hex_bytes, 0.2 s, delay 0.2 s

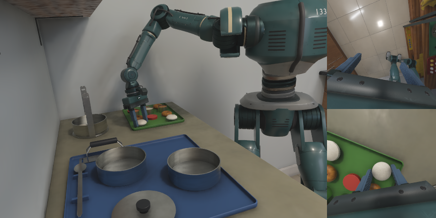R -125 367 984, 16 98 -12, -61 0 -79, 52. L 753 147 493, 0 100 0, -98 0 20, 110. Base. Camera 388, -2 30 95, 100 7 0

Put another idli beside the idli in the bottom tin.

81580179980080080090C800800800800800800000800800800
